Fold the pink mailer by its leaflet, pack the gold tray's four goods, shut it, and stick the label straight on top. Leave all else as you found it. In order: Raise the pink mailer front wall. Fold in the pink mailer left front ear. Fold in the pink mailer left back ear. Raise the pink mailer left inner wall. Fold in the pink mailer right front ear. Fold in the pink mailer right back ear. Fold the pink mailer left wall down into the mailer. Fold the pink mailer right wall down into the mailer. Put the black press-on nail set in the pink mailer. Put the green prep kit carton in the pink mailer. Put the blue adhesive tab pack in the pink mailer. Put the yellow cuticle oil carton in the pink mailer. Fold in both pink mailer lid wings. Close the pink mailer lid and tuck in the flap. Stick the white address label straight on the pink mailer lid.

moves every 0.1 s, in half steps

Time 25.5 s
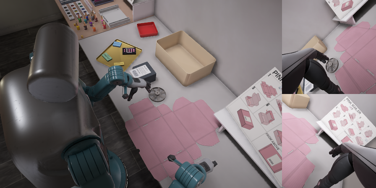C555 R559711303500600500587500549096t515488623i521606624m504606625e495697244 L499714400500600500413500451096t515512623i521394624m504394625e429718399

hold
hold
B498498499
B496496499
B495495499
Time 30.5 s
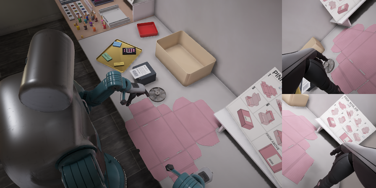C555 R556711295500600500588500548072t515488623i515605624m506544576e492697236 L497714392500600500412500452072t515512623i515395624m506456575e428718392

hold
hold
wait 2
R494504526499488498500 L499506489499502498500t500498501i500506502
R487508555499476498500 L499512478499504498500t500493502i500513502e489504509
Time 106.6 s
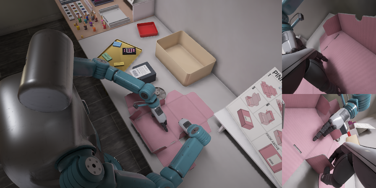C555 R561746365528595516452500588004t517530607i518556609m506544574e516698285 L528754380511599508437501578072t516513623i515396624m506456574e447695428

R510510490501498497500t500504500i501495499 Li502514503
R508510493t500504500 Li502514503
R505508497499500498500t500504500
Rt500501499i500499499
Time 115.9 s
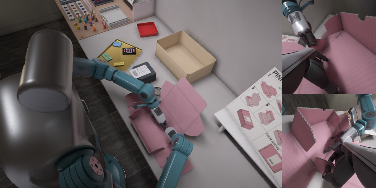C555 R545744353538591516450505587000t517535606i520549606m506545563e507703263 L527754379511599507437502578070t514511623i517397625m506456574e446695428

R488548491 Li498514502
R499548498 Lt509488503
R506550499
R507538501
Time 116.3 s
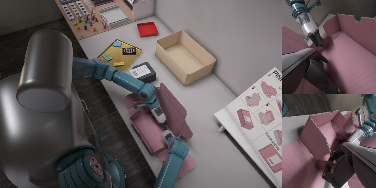C555 R542750351539591516450506586000t517535606i520549606m507546560e505705262 L527754379511599508437501578068t515511623i513400625m506456574e446695428

R507532501497500502500 Lt508489503
Li503510503
Lt509490503i504510503
R509530500
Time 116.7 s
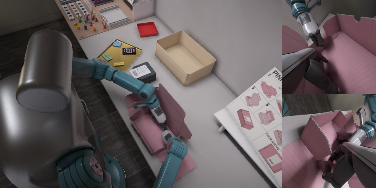C555 R542750351540590516450507586000t517535606i520549606m507546560e505705262 L527754379511599508437501577067t515510624i513400625m506456574e446695428

Lt509491502
Li504510502
Lt508492502i504510502
L493534504500500504500t508492502i504510502
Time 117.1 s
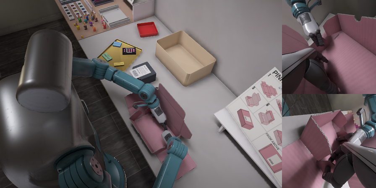C555 R542750351540590516450507586000t517535606i520549606m507546560e505705262 L528754379511599508437501577068t515511623i514400625m506456574e446695428

Lt508492502i505510502
Lt508493502
L490534503
hold
Lt507493502
Li505510503
Lt507494502
hold
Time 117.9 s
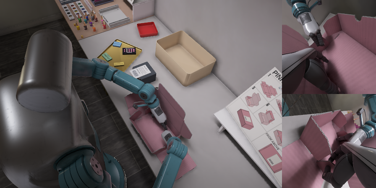C555 R542750351540590516450507586000t517535606i520549606m507546560e505705262 L528754379512599508436501577068t516511623i515400625m506456574e446695428

L490534503
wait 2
Lt506495501
hold
Lt506496501
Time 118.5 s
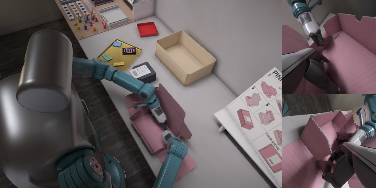C555 R542750351540590516450507586000t517535606i520549606m507546560e505705262 L528754379512599508436502577068t516511623i516401626m506456574e446695428

Li504509502
hold
Lt506495502
Lt506494502
Lt506493502
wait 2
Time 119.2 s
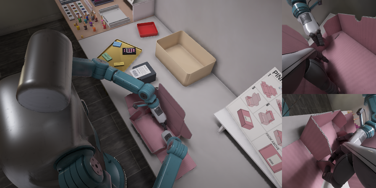C555 R542750351540590516450507586000t517535606i520549606m507546560e505705262 L528754380512599508436501577067t516511623i516400625m506456574e446695428

hold
Li504509502
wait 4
Lt505494501
hold
Li504510502
Lt505494501
Lt505495501
hold
Lt505496501
hold
Lt505497500
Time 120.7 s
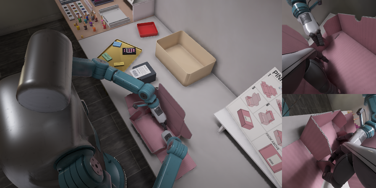C555 R542750351540590516450507586000t517535606i520549606m507546560e505705262 L528754380512599508436501577068t516511623i516400625m506456574e446695428

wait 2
Lt507497500
Lt507497501
Lt506497501
L492532502
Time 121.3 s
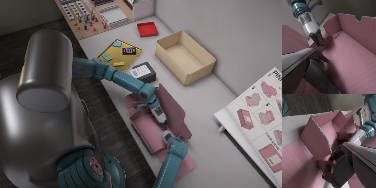C555 R542750351540590516450507586000t517535606i520549606m507546560e505705262 L528754379512599508436502577069t516512622i516400625m506456574e446695428

L490514503t505496501
L489494501t503490504i502511503
L489470497497492504500t499486502i500511501
L487446489494484501500t496485497i497509494
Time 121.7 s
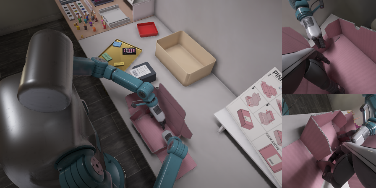C555 R542750352540590516450507586000t517535606i520549606m507546560e505705262 L525749379510599507433501574052t518501625i517412627m506456574e445695430

L477428479491476500500t497491496i498503493
L467422473490468499500t498494492i499504488
L452436467485466502500t499491486i500508485
L436460463480468505500t500491487i500503492
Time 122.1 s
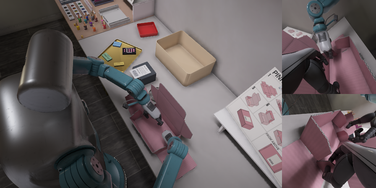C555 R542750352540590516450507586000t517535606i520549606m507546560e505705262 L515734372509600499418508557034t516488614i516421612m506456574e439697433

L422484459479470507500t500495491i500503493
L413504455477472508500t500497498i500502499e439540493
L419518458479474507500t500488498i501513496m500500498
L433526466483478507500t500499500i500501500m500501500
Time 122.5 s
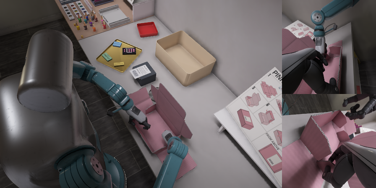C555 R542750352540590516450507586000t517535606i520549606m507546560e505705262 L497734362507599485408512537023t516480608i516427608m506456573e426705432

L464540481495486503500t501491497i502509496m500500498
L493554495503496498500t500505499i499494500m500500501
L512556505508500498500
L520550512510500497500
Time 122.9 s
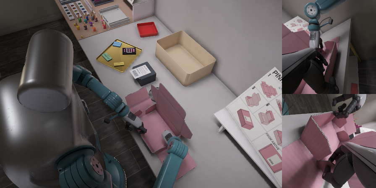C555 R542750352540590516450507586000t517535606i520549606m507546560e505705262 L495745361508599488407512534027t516482607i516424608m506456574e419710428

L530524517
L540498523
L546484525
L540486523
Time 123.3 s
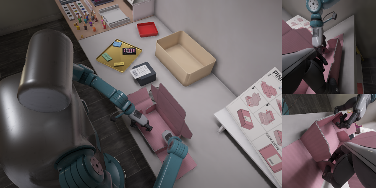C555 R542750352540590516450507586000t517535606i520549606m507546560e505705262 L503744366509599490407512534029t516484607i516422608m506456574e423708429

L528492517
Lt499500499
hold
hold
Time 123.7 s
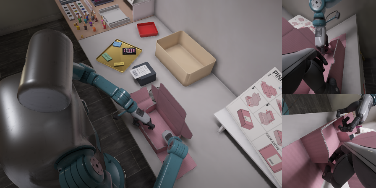C555 R542750352540590516450507586000t517535606i520549606m507546560e505705262 L505743367509599490407512534029t516484607i516422608m506456574e425707430

R503528498507500492500 L505504502
R501526497513498479500 L508504502
R500524496517498472500 L510504501
R500522496517498470500 L510502501
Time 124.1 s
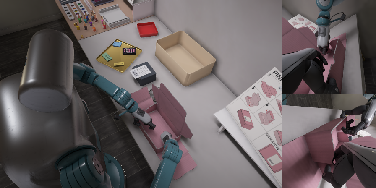C555 R543750352555580526450506587000t517535606i520549606m506546561e500706258 L506744368509599490407512534029t516484607i516422608m506456574e425707430

R500520496517496470500 L510502501t500499500
R498518497517496470500 L509502500
R498516497517498470500 Lt500499499
R498516497519498469500 L503502501
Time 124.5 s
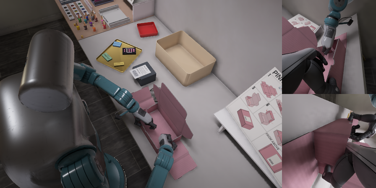C555 R544749352571561536450506587000t518535607i520549606m506546561e493708252 L507744368509599490407512534029t517483607i516422608m506456574e426707429

R498514497518498467500
R498512497517498470500
R499512498512498480500 Lt499500500
Lt499501500
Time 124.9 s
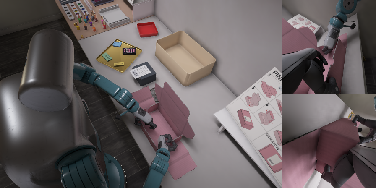C555 R544748352579547541451506587000t519534607i520548607m506545562e489709250 L507744368509599490407512534028t516483606i516422608m506456574e426707429

hold
Lt499501500
L499498498
L492478493497498502500
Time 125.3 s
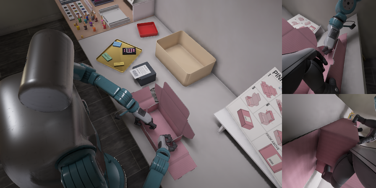C555 R544748352578547541451507587000t519534607i520548607m506545562e489709250 L507743368509599489407512534029t515483607i516422608m506456574e426707429

L483452491492498502500
L482428505483500507500
L485418527475502509500t501500500e497464548
L477440557e471458562
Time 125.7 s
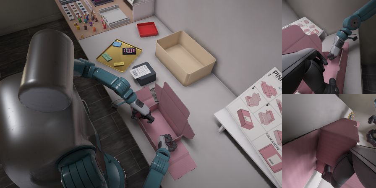C555 R544748352578547541451507587000t519534607i520548607m506545562e489709250 L503728370505597477406513532029t516483607i516422608m506456574e425703435

L464472584497504499500e441456570
L458490597503506496500
L457496600503506496500
L457496600503506496500
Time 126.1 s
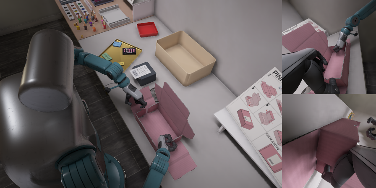C555 R544748352578547541451507587000t519534607i520548607m506545562e489709250 L494725388506597478408514536029t516483607i516422608m506456574e410692449

L456498598503506496500
L458498597503506496500
L459498599503504496500
L457498600503504496500
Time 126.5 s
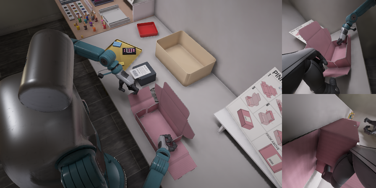C555 R544748352578547541451507587000t519534607i520548607m506545562e489709250 L484724412509597479410517540029t516483607i516422608m506456574e393678458

L459496599503504496500
L466496583503504496500
L474498565503504498500
L486500536502504499500
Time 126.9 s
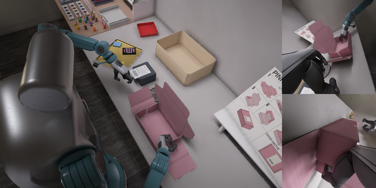C555 R544748352578547541451507587000t519534607i520548607m506545562e489709250 L477724429511598481411519543029t516483607i516422608m506456574e382666459

L495502512
hold
hold
L502500499
hold
hold
L502500499
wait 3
Lt501502504i500497505m500500504
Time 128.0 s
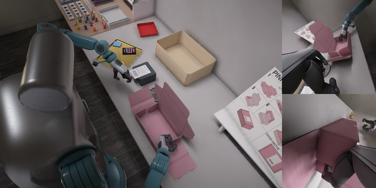C555 R544748352578547541451507587000t519534607i520548607m506545562e489709250 L476724429511598481412519543029t516483607i516422608m506456574e382666459

Lt503509512i501488514m499498521
Lt500518516i502478516m498478542
Lt496523512i504477510m498445545
Lt498520505i505486503m499446530
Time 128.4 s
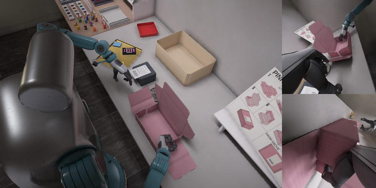C555 R544748352578547541451507587000t519534607i520548607m506545562e489709250 L476724429511598481412519543066t517500623i517400624m504437616e382666459

Li504494500m500459511
Lt500505500m500481500
Lt499502500m500491499
Lt499501500
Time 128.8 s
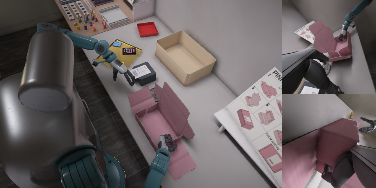C555 R544748352578547541451507587000t519534607i520548607m506545562e489709250 L476724429511598481412519543096t515512623i521395625m504395626e382666459

hold
Rt501519488i503486489 L504504500t500498501i500501500m500502500
Rt502522485i504483486 L512524500505500497500t500494502i500504502
Rt502523485 L522544502510502494500t500498501i500502501
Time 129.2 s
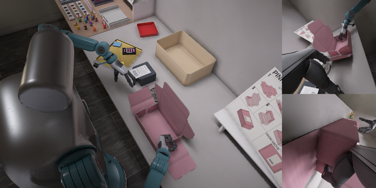C555 R544748352578547541451507587000t519535607i520548607m506545562e489709250 L478727430513598483412519544096t515509624i521399626m504396625e382667459

L528554501511502491500t500495501i500503500m500504500
Rt502523484i504483485 L531556494511502491500t500485503i500510502m500508501
L533540477506502490500t500497500i500502500m500504500
L537520459500500488500t500493501i500503500m500502500
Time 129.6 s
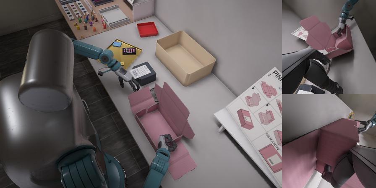C555 R544748352578547541451507587000t519535607i520548607m506545562e489709250 L485737427520597489414523546083t515501626i521405627m504401626e387676457

L539508446496500489500t501483501i499509501m500505500
L539502439494500490500t500501499i500500499m500504500
L539500439492502486500t500504499i500497499m500501500
L541500438488502479500t500499500i500501500m500502500e522534483
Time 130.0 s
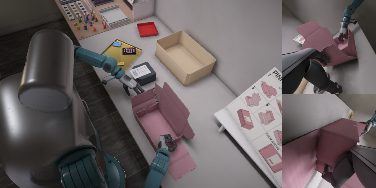C555 R544748352578547541451507587000t519535607i520548607m506545562e489709250 L493737414529594483418534545078t515499625i521406626m504404626e393684454

L542502440485504474500t501479499i500514500m500508499
L540504445484510472500t501472498i500518500m500510499
L538510458486516478500t502468494i500520498m500512499e527542474
L538510470488522484500t499512499i501496499m500502501e528558459
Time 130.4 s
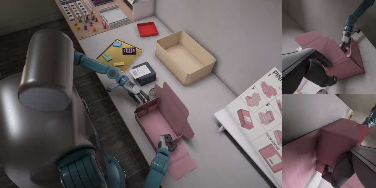C555 R544748352578547540451507587000t519535607i520548607m506545562e489709250 L502738403543585470429552547031t517468623i520427626m504416625e398692450

L536508471492528486500t499521501i501486499m500499501
L539506471497530486500i501482500
L539506467502528487500t500505500i501487500m500504500
L537508463509522491500t500499500i501482501m500504500
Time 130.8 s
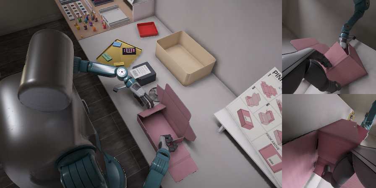C555 R545748352579546540452507587000t520534608i520548607m506546562e489709249 L509738398544580460445559559052t515490625i521431623m504416625e407702441

L532506466514514492500t500501499i502475500m500500499
L525508467518504495500t500498500i502474502m500501500
R485518506 L522510469523498496500t500501500i502468501m500499500
L520512470529498498500t500498500i501465501m500502500
